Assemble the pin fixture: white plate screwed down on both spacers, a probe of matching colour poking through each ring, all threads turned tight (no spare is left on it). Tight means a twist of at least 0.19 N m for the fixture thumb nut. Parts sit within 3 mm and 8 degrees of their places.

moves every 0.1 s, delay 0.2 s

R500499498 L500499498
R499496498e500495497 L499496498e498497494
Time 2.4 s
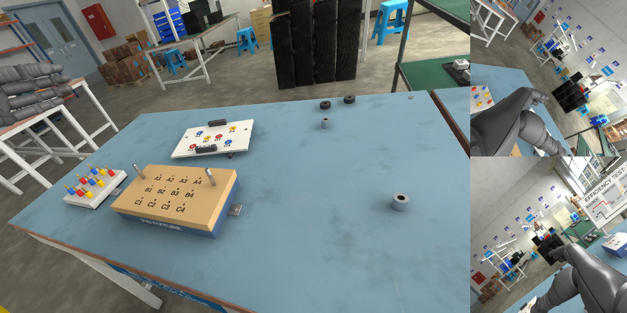C536 R541504272444512582580482557096t515488623i521606624m504606625r487607622l472604602e604557205 L430500329582514555556487418096t515512623i521394624m504394625r487393622l472396602e369559269 E545523

R498489496501500499500e500487491 L498489496501500500500e495488485
R497480495e499478484 L497481495501500499500e491477477
R498473495e497472480 L497474495e489467476
R498468496e495468480 L498469496e489461479
R500470498500500500500e494471481 L500470498e489460483
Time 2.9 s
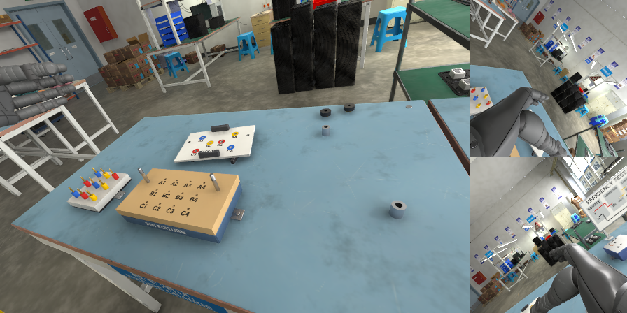C534 R544505274445512583580480556096t515488623i521606624m504606625r487607622l472604602e607559204 L433501333583513554556487418096t515512623i521394624m504394625r487393622l472396602e370561267 E545523

R501473499e494474483 L501472499e490463486
R501478500e494479485 L501477500e491468488
R501478500e493479486 L501477500e492469489
R501478500e493480486 L501478500e492470490
R502477499e493479486 L501477499e492468491
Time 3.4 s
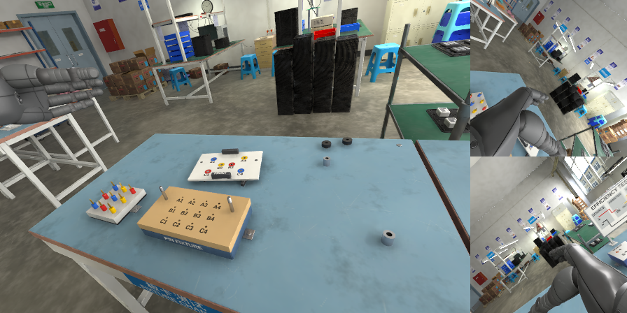C531 R551509280446512583581480556096t515488623i521606624m504606625r487607622l472604602e610561201 L441505340584513553555487417096t515512623i521394624m504394625r487393622l472396602e372557269 E545523

R502477500e493478487 L502476499e492466491
R503479500e493479488 L502478500e492466491
R503480501e493480489 L503478501e492466491
R503482501499500501500e493481489 L503480502e493466490
R503486502e493484488 L503484502500500501500e493467489
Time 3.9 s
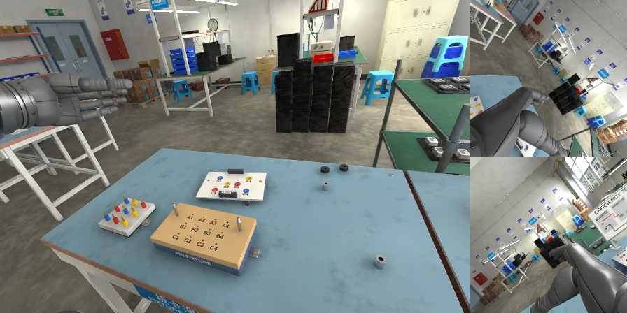C528 R559514287446512584581480555096t515488623i521606624m504606625r487607622l472604602e614567201 L450510348584513552554487417096t515512623i521394624m504394625r487393622l472396602e376558273 E545523

R503494502 L503492501e496476489
R503499501 L503497500e498488493
hold
hold
hold
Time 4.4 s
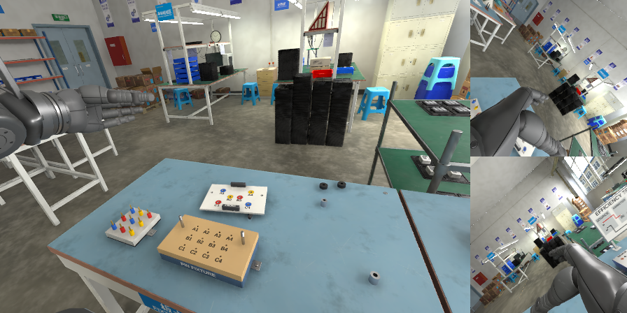C527 R563518291447512584582481555096t515488623i521606624m504606625r487607622l472604602e614570200 L453514351584514552554488417096t515512623i521394624m504394625r487393622l472396602e377555272 E545523

hold
B500501501
B500507506
L501499500 B501517513
L499500502499500500500 B501529522
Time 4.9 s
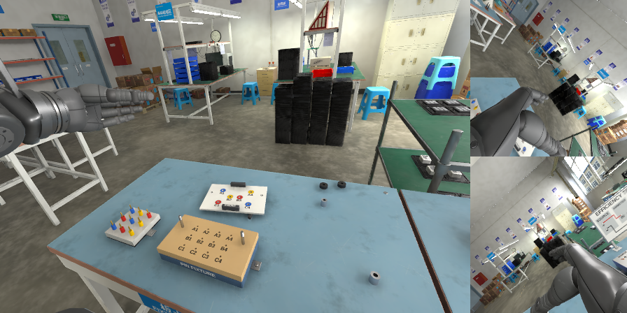C527 R563518291447512584582481555096t515488623i521606624m504606625r487607622l472604602e614570201 L453513351584514552554488417096t515512623i521394624m504394625r487393622l472396602e376555273 E545523

B501540530
B501548537
B501555542
B500559546
B500562548
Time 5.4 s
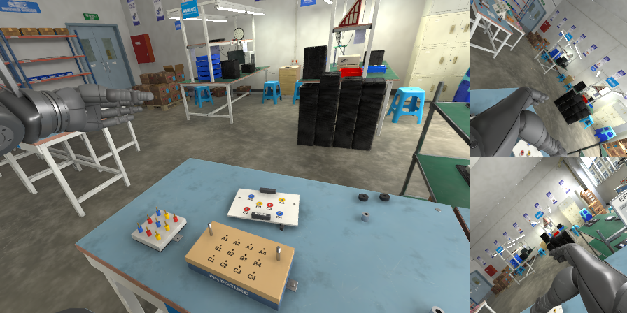C527 R563518291446512584581481555096t515488623i521606624m504606625r487607622l472604602e614570201 L453514352584514552554487417096t515512623i521394624m504394625r487393622l472396602e376555272 E545523

B500563549
B500562549
B500559546
B501553542
B501546535
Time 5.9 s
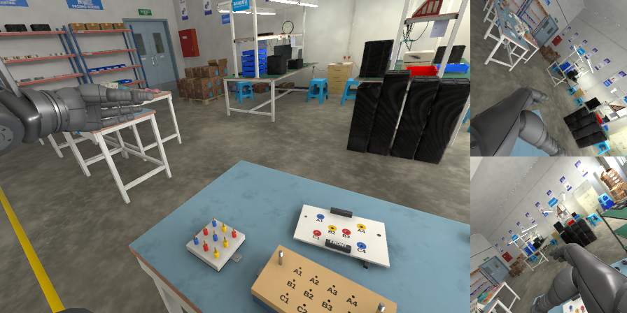C527 R563518291446512584581481555096t515488623i521606624m504606625r487607622l472604602e616570196 L453514351584514552554487417096t515512623i521394624m504394625r487393622l472396602e380554271 E545523

B501537528
B501527521
B501515512
hold
hold
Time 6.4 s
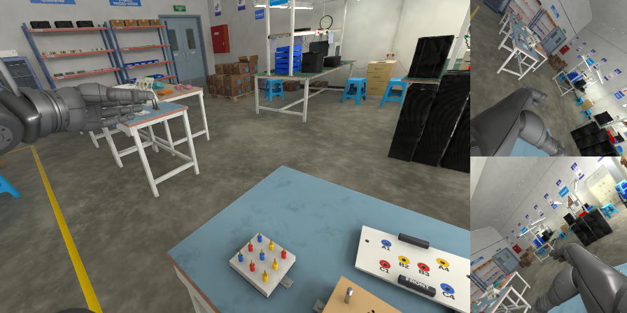C528 R563518290447512584581481555096t515488623i521606624m504606625r487607622l472604602e616570198 L454514351584514552554487417096t515512623i521394624m504394625r487393622l472396602e378554271 E546523

hold
hold
hold
hold
hold
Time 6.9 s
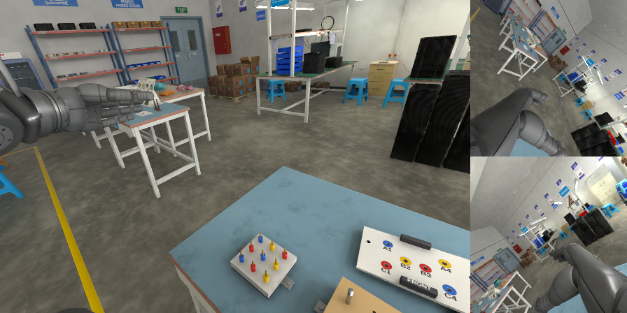C527 R563518291447512584581481555096t515488623i521606624m504606625r487607622l472604602e615570200 L453514351584514552554487417096t515512623i521394624m504394625r487393622l472396602e377554272 E545523

hold
L502499499
E487506
E460519
E425535
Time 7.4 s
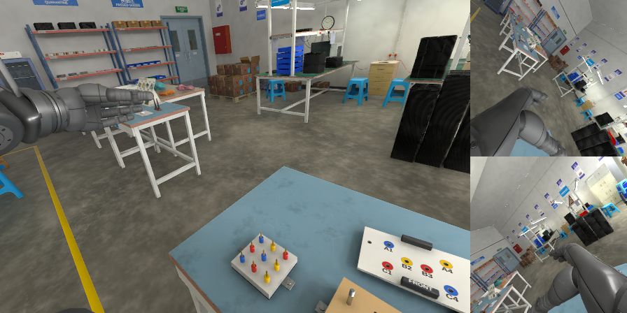C528 R561518292445512582580481557096t515488623i521606624m504606625r487607622l472604602e615569203 L450513351583514554556487418096t515512623i521394624m504394625r487393622l472396602e376554269 E544523

E393549
E375558
E373559
E390551
E421537
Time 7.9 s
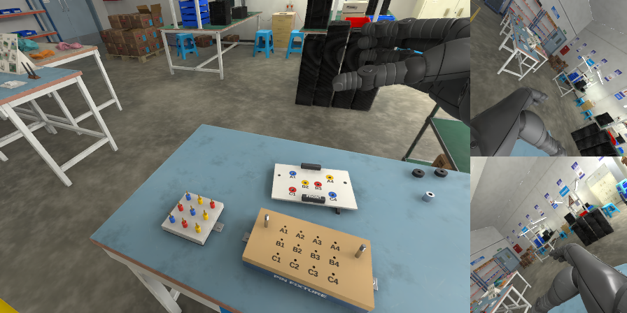C543 R522512317412512546544481588096t515488623i521606624m504606625r487607622l472604602e612563264 L396507316547514587588487454096t515512623i521394624m504394625r487393622l472396602e369548209 E516537

hold
hold
hold
hold
hold
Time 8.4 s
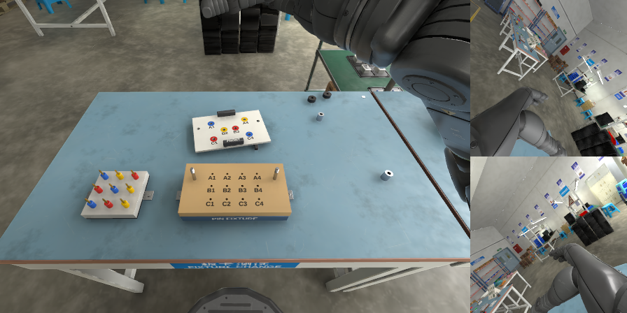C551 R497509322403512521519481596096t515488623i521606624m504606625r487607622l472604602e597561295 L376505287522514596597487479096t515512623i521394624m504394625r487393622l472396602e379546177 E500544

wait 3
R500500500499499500500
R499501499499498500500
R498503497498496500500
R497504495496495500500e502499499
R496505493495493500500e505497498
R494506491494492500500e506496497
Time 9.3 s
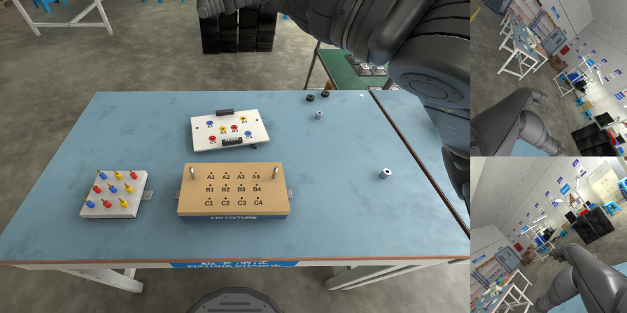C551 R496510321402513517515483597096t515488623i521606624m504606625r487607622l472604602e597561295 L376505287522514596597487480096t515512623i521394624m504394625r487393622l472396602e379546177 E500544

R494507490493490501500e506497496
R493507487491489501500e505497497
R494508486490488502500e507497496
R494506484488487502500e508495496
R495504482487486503500e509495495
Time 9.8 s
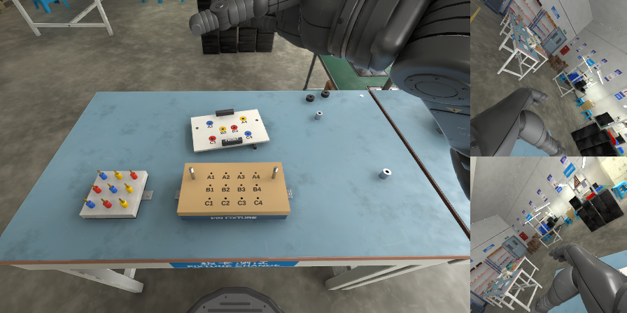C551 R491513314401512498498497600096t515488623i521606624m504606625r487607622l472604602e600559294 L376505287522514596597487480096t515512623i521394624m504394625r487393622l472396602e379546177 E500544

R496502480485485504500e509495494
R497501479484485506500e510496493
R499498479482484507500e510496493
R501494479480484509500e511496493
R504490481478485510500e511495492
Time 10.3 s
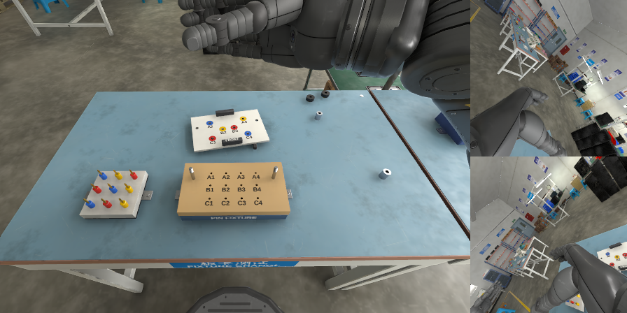C551 R489514304404500472473520594096t515488623i521606624m504606625r487607622l472604602e604557291 L376505287522514596597487480096t515512623i521394624m504394625r487393622l472396602e379546177 E500544

R506486483477486511500e511495492
R509481486475487513500e511494491
R511478491473488514500e512494491
R514474496471489516500e512495490
R517471503470491517500e512495489
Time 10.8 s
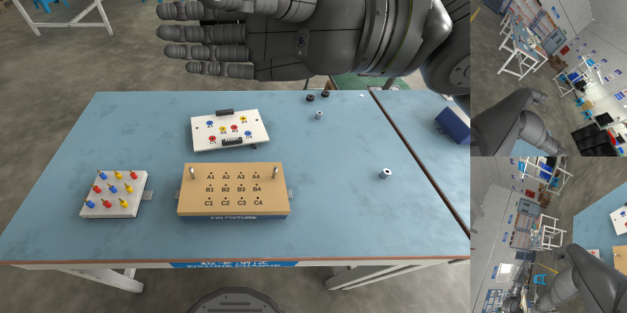C551 R492506295415467458447545572096t515488623i521606624m504606625r487607622l472604602e610554287 L376505287522514596597487480096t515512623i521394624m504394625r487393622l472396602e379546177 E500544

R520470510469493518500e512495489
R523470518468495519500e513495488
R526472525466497520500e512496488
R529474533465499521500e512496487
R532479540463501521500e511496487
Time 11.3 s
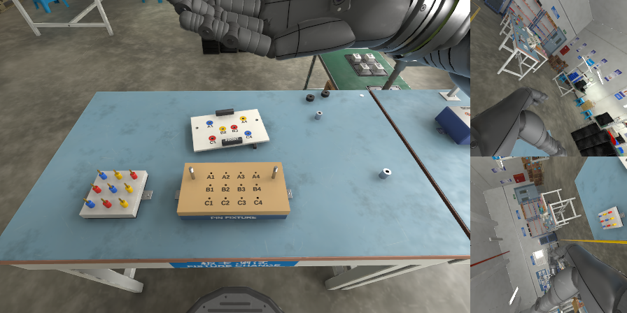C551 R502490301436426478425553538096t515488623i521606624m504606625r487607622l472604602e616552281 L376505287522514596597487480096t515512623i521394624m504394625r487393622l472396602e379546177 E500544

R534484546463503520500
R536491550462505520500
R539500553462506519500e511495486
R541509554461508519500e512497485
R541518553461509517500e510497486
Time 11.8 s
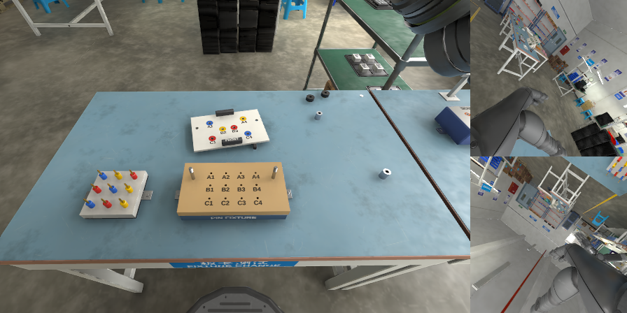C551 R518483322463411527410542515096t515488623i521606624m504606625r487607622l472604602e621549275 L376505287522514596597487480096t515512623i521394624m504394625r487393622l472396602e379546177 E500544

R541526549460510516500e510495485
R541535545460510516500e510496485
R541542540460510515500e509495485
R539547533461510514500e509496485
R537550525462510512500e508495485
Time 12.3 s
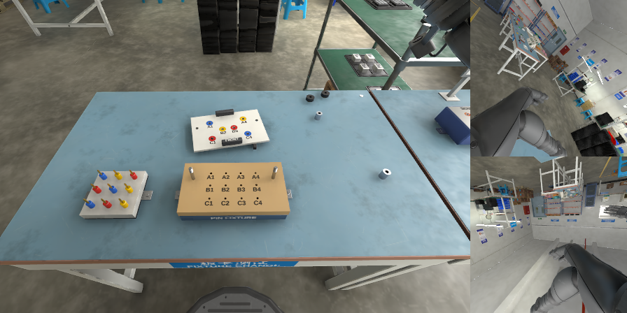C551 R539496347494441581403521509096t515488623i521606624m504606625r487607622l472604602e626548268 L376505287522514596597487480096t515512623i521394624m504394625r487393622l472396602e379546177 E500544

R533553516462509511500e507495486
R530554509463508510500e507498487
R527553501464508510500e507499487
R524553495465507509500e506497487
R520549488467506508500
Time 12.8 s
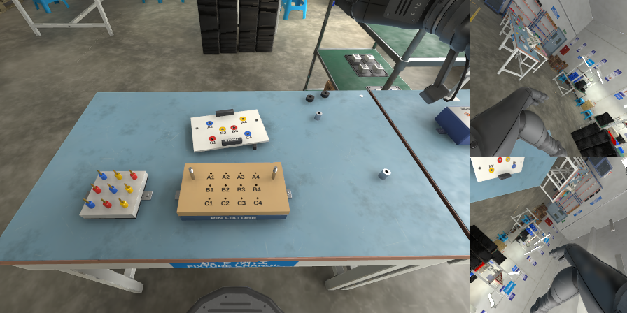C551 R558525357516506599402508516096t515488623i521606624m504606625r487607622l472604602e629546261 L376504287522514596597487480096t515512623i521394624m504394625r487393622l472396602e379546177 E500544

R516545483469504508500
R513541480470503507500
R511536478472502507500
R509531476474502506500
R507527475476501506500
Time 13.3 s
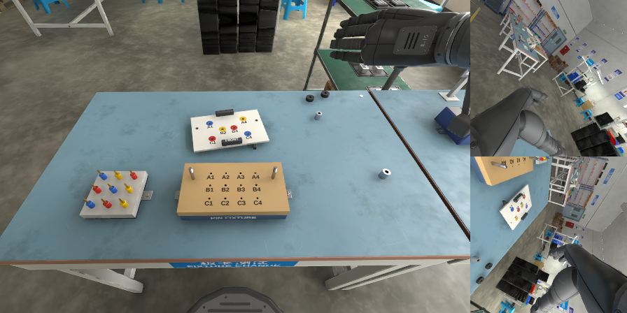C551 R565549348518555581402504519096t515488623i521606624m504606625r487607622l472604602e631546255 L376505287522514596597487480096t515512623i521394624m504394625r487393622l472396602e379546177 E500544

R505522475478501505500
R503519476480500505500e503497492
R502515477482500505500
R502512480485499504500
R501508483487499504500
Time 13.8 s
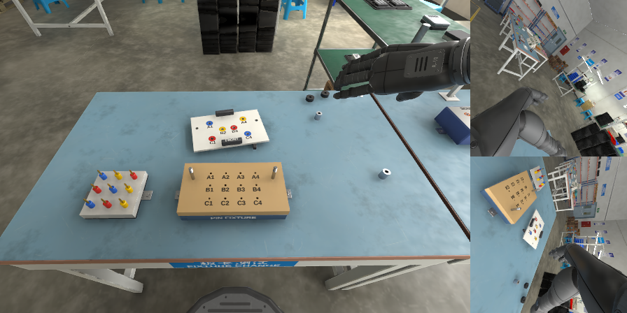C551 R567561334513581557402502519096t515488623i521606624m504606625r487607622l472604602e633545250 L376505287522514596597487480096t515512623i521394624m504394625r487393622l472396602e379546177 E500544

R501507486489499503500
R501504489492500502500
R500503492494500501500
R500502495496500501500
hold
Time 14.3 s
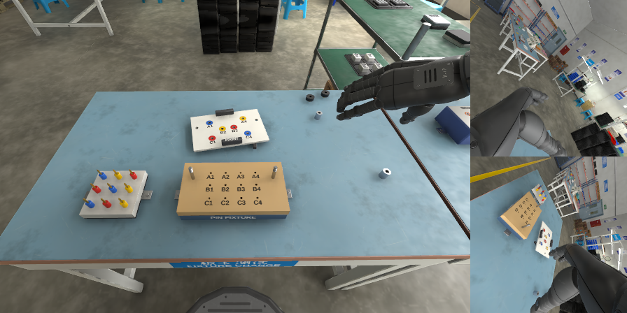C551 R567564327508590543402500518096t515488623i521606624m504606625r487607622l472604602e633545249 L376504287522514596597487480096t515512623i521394624m504394625r487393622l472396602e379546177 E500544

hold
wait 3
R500499502
R500499503
hold
hold
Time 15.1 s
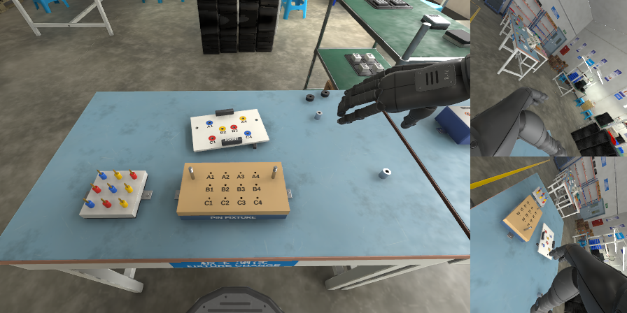C551 R567564326508591541402500518096t515488623i521606624m504606625r487607622l472604602e633545249 L376504287522514596597487480096t515512623i521394624m504394625r487393622l472396602e379546177 E500544

hold
hold
Li499500500m500513500r500505501
Li496500500m500539491r500528499l501515506
Li495500500m501556468r501560478l505546502
Li495500500m502546454r502558452l507563477
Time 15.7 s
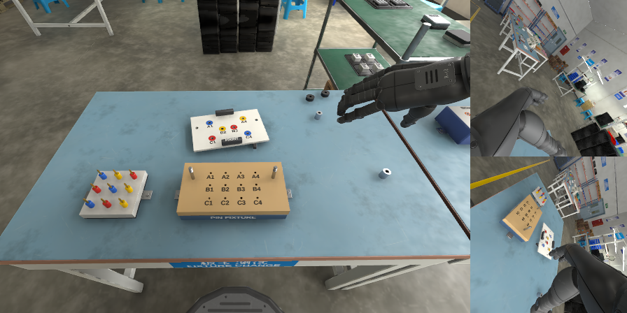C551 R567564326508591542402500518096t515488623i521606624m504606625r487607622l472604602e633545249 L376504287522514596597487480089t515512623i519395624m504422621r487412622l473405607e379546177 E500544

Lm502523460r504534448l506547454
Lm501506479r502508467l504518458
Li500499500l500500480
Lr500499497l501500496
Lr500500499l501500498
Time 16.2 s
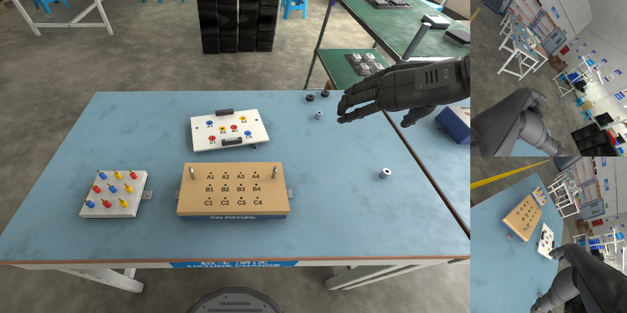C551 R567564326508591542402500518096t515488623i521606624m504606625r487607622l472604602e633545249 L376504287522514596597487480072t515512623i515394624m506457575r490460567l478461562e379546177 E500544

L501501502500501501500t500496501i500504501l500500497
L504505504500504505500t500490501i500509501
L508510507500507510500t500489501i500512501
L511514509499510514500t500487500i500510500
L513517510499511516500t500488500i500510500
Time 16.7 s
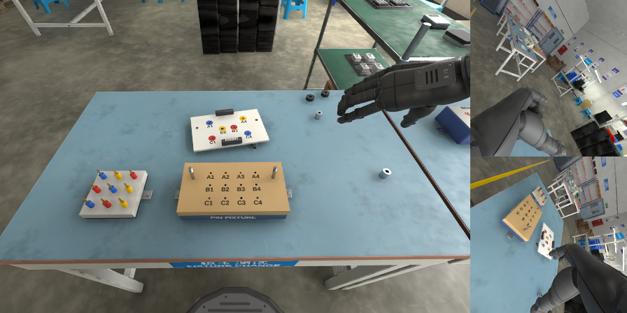C551 R567564326508591542402500518096t515488623i521606624m504606625r487607622l472604602e633545249 L378507288527516595596496474055t515502624i515407626m506457575r490460566l478461560e379548177 E500544

L513518510499512517500t500487500i500511500
L513517510499512517500t500486500i500511500
L514517511499513517500t500488500i500511500
L514517511499513517500t500490500i500512500
L514518511500512517500t500491500i500512500
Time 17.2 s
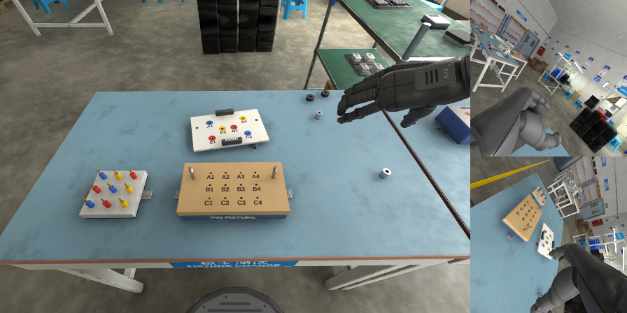C551 R567564326508591542402500518096t515488623i521606624m504606625r487607622l472604602e633545249 L385516293540527588587521455028t515482624i515423626m506457575r490460566l478461560e380554176 E500544

L514518511499512517500t500492500i500506500
L515518511499512517500t500499500i500503500
L514517511499513517500t501493498i501511497m500500499r500500499e495509508
L514517511499513517500t499500500i500502500m500499500r500499500e494508509
L514517511499513517500t500498499i500503499e493507511
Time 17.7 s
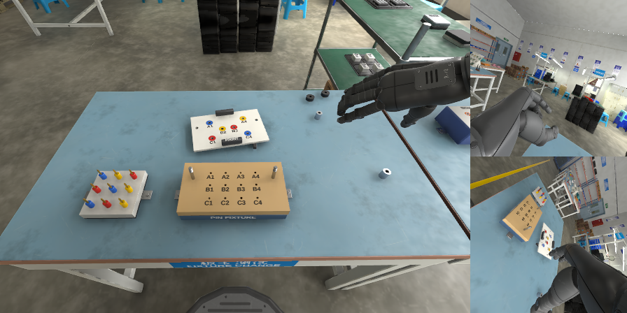C551 R567564326508591542402500518096t515488623i521606624m504606625r487607622l472604602e633545249 L392525297547540579566543438011t516473624i516437624m506457574r490460566l478461559e380558177 E500544

L515517511499512517500t501487496i502512496m500500498r500500498l501499498
L515517511500512517500t500498500i499499500m500501500r500501500l501500500
L515517511500512517500t500495499i500505499m500500499r500500499l501500500
L515517511499512517500t499507503i498492503m500500501r500500501l500500501
L515517511499512517500t499504502
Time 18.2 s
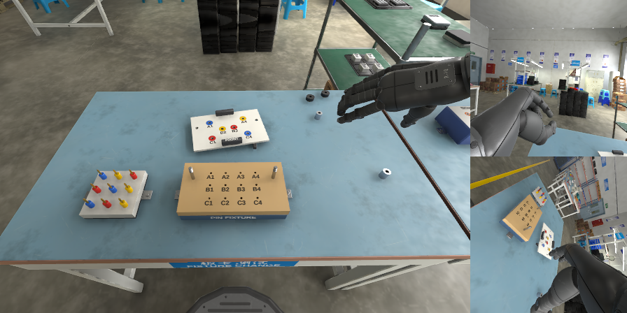C551 R567564326508591542402500518096t515488623i521606624m504606625r487607622l472604602e633545249 L400534301549554568538557428004t515467623i516441624m506457573r490460565l479461559e376561183 E500544

L515518511499513517500i499494501m500500501
L515518511499513517500t500501500
L515518510499512517500
L516519510499512518500
L516520510500512518500
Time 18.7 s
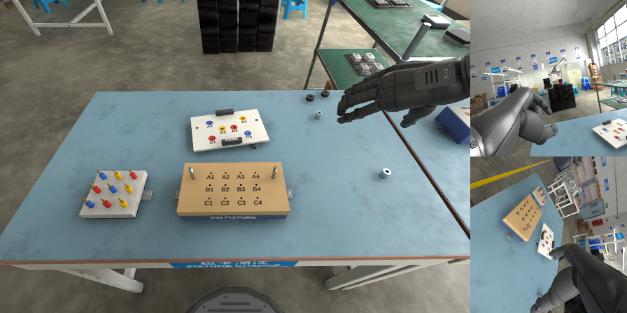C551 R567564326508591542402500518096t515488623i521606624m504606625r487607622l472604602e633545249 L407544305545568558505563422011t515472624i515435625m506456574r490460566l479461559e372561190 E500544

L516520511500513517500
L516520511499512516500e490498520
L516520511499512517500e490495522
L516520510499512517500
L516519510499513517500
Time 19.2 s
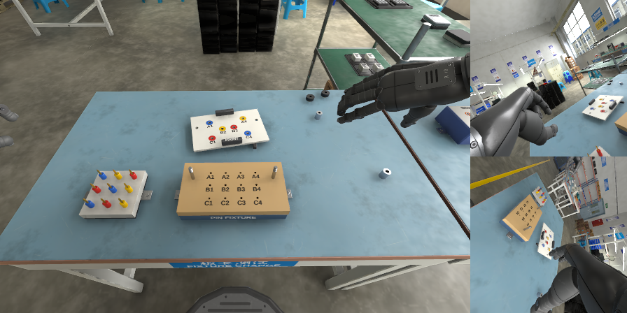C551 R567564326508591541402500518096t515488623i521606624m504606625r487607622l472604602e633545249 L414553309536579550475560424011t515472624i515435625m506456574r490460566l479461559e367559200 E500544

L517521509499513517500
L517520510500512517500
L517521510500512517500
L517520510499512517500
L517521509499513517500
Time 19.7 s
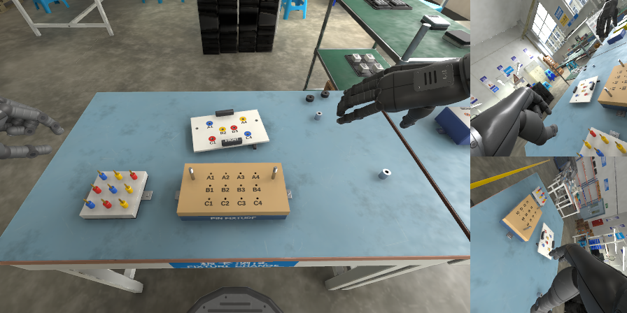C551 R567565326508591541402500518096t515488623i521606624m504606625r487607622l472604602e633545249 L422565314521588543442546433011t515472624i515435625m506456574r490460566l479461559e363554211 E500544

L516520509499512517500
L515520509500512517500
L514518508500512517500
L514516507499512516500
L512514506499512516500
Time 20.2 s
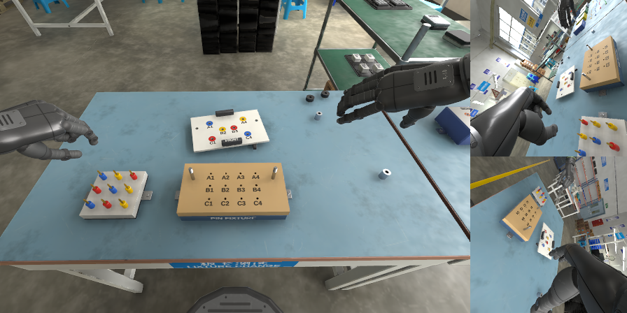C551 R567565326508591541402500518096t515488623i521606624m504606625r487607622l472604602e633545249 L428575318503592540419526447011t515472624i515435625m506456574r490460566l479461559e361548225 E500544

L510512505500512517500
L509511504500513517500
L510514504500511515500
L513523507499507510500
L513529507
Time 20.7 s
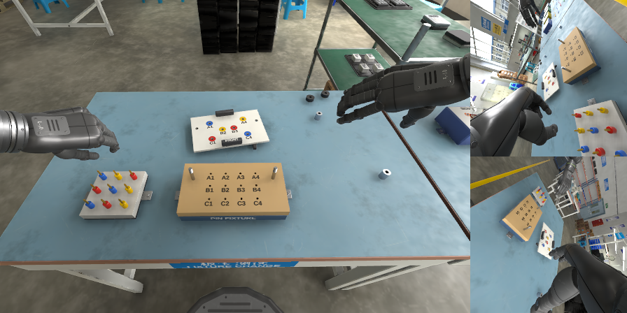C551 R567565326508591541402500518096t515488623i521606624m504606625r487607622l472604602e633545249 L432580320488591540407504463011t515472624i515435625m506456574r490460566l479461559e361544239 E500544

L510528505
L505520502
L502510500
hold
L500500499
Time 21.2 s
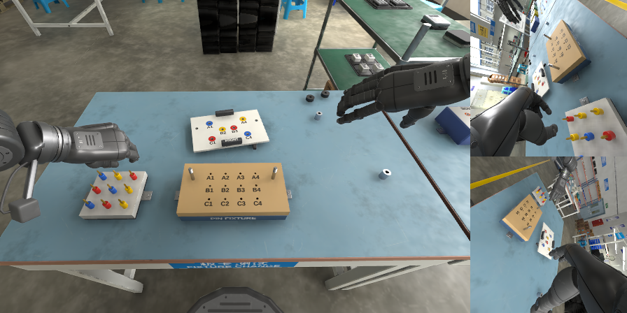C551 R567565326508591541402500518096t515488623i521606624m504606625r487607622l472604602e633545249 L436592323485591540406500466011t515472624i515435625m506456574r490460566l479461559e363545245 E500544

hold
L500500500
L499506500
L498514500
L498522499
L499525500
